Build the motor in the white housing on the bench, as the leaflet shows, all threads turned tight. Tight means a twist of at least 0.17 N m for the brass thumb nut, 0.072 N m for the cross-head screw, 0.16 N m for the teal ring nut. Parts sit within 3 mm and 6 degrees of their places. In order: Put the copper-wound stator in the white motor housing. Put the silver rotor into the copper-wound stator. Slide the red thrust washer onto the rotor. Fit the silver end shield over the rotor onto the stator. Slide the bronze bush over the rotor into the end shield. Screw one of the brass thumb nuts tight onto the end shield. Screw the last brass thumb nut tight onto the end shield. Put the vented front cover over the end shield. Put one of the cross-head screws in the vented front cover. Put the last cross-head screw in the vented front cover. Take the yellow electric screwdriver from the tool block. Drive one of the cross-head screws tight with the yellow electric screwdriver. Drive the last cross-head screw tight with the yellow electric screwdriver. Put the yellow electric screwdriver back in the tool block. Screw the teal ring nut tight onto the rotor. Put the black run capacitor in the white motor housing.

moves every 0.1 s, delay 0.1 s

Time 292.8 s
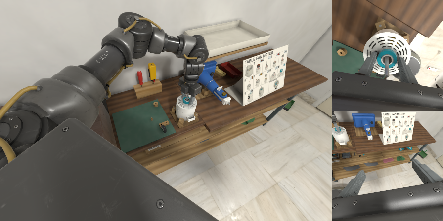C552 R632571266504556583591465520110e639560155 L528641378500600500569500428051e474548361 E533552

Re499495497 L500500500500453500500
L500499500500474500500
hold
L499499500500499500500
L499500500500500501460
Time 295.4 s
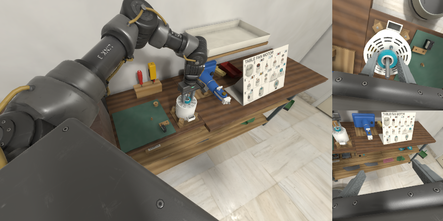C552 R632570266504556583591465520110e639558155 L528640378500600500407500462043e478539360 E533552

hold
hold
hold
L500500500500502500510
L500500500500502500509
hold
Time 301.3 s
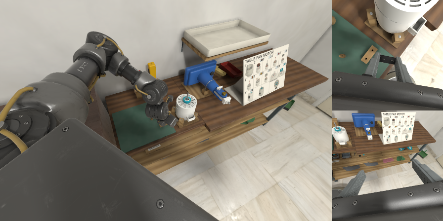C552 R632570266504556583591465520110e639558155 L507656354529589535578499438035e444562365 E533552

L519491502500480501500e558486494
L519491502501480501500e557486492
L519491502501480500500e554483488
L519491501500480500500e549481487
L518491502500480500500e548477486
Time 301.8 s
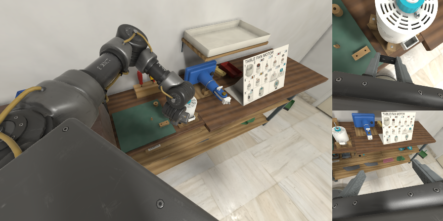C552 R632570266504556583591465520110e639558155 L516652355515589543594500467035e471556362 E533552

L518491501500480500500e545478483
L518492501500480500500e539485483
L519491501500481500500e533485483
L519491501500481500500e532488482
L519490501500481500500e528488483
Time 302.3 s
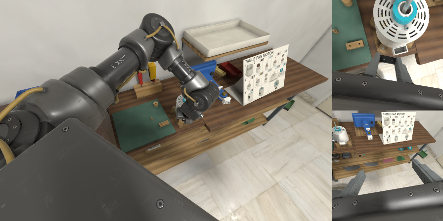C552 R632570266504556583591465520110e639558155 L525647355500589545600500499035e491547354 E533552

L518492501500481500500e527490482
L518493502500481500500e528491480
L515498507500481500500e522498484
L512504512500482500500
L503512517500489500500
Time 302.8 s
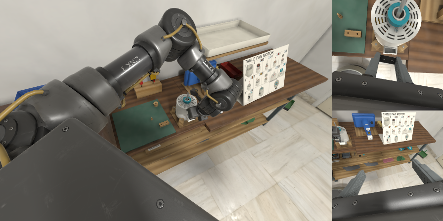C552 R632570266504556583591465520110e639558155 L534644357486589543595500531035e504542346 E533552

L496515517
L494511512
L497505504500500499500
hold
hold
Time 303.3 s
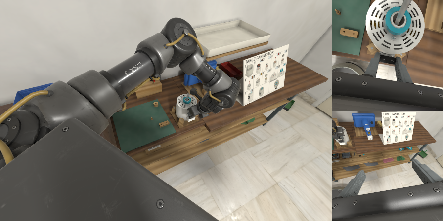C552 R632570266504556583591465520110e639558154 L534649362482589541591500540035e504547345 E533552

hold
L499504502
L499507504
L499509503
L500507501
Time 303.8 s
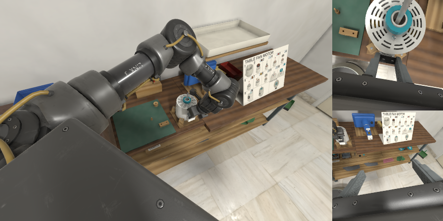C552 R632570266504556583591465520110e639558155 L534651363482589541591500541035e504548346 E533552

L500509499
L500511499
L500512499
L500509500
L500505500
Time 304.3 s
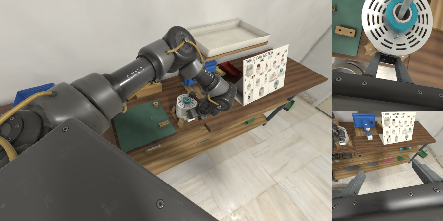C552 R632570266504556583591465520110e639558155 L534655363482589542591500541035e504552346 E533552

hold
hold
hold
L500501499500500500510
hold
hold
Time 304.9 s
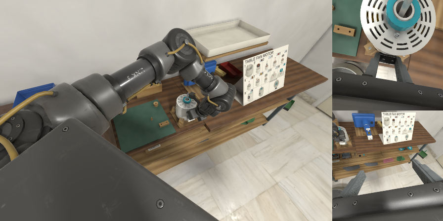C552 R632570266504556583591465520110e639558155 L534656363482589542591500541035e505553346 E533552

hold
L500498501
L500488501
L500476500
L500462499
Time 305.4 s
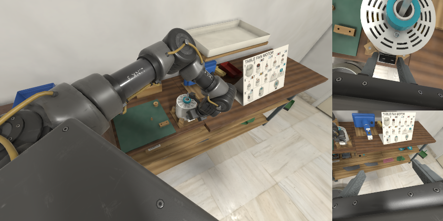C552 R632570266504556583591465520110e639558155 L534655363482589542591500541045e504552346 E533552

L500453498e495463501
L502447495e500453494
L504448490500499501535e504449487
L507451483e509448479
L509457479e508457479
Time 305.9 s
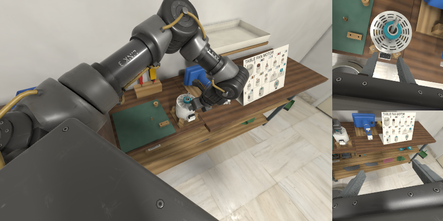C552 R632570266504556583591465520110e639558155 L535633361482589542591500541045e503533344 E533552

L509467479e507469482
L507479484
L503491492
L501497498
L500500500
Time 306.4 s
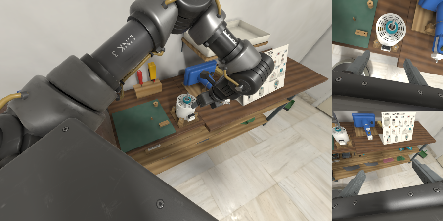C552 R632570266504556583591465520110e639558155 L538619354481589542591500541080e506520337 E533552

hold
hold
hold
hold
hold
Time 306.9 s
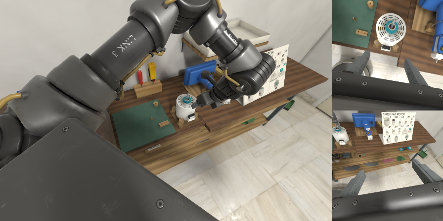C552 R632570266504556583591465520110e639558155 L539619353481589542591500541080e506520337 E533552

hold
hold
hold
hold
hold
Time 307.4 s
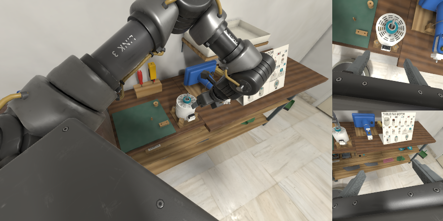C552 R632570266504556583591465520110e639558155 L539619353481589542591500541080e506520337 E533552

hold
hold
hold
hold
hold
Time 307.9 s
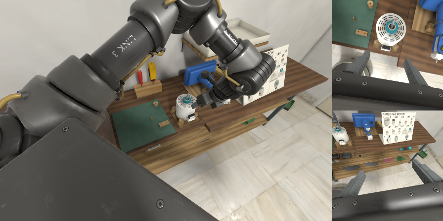C552 R632570266504556583591465520110e639558155 L539619353481589542591500541080e506520337 E533552

done
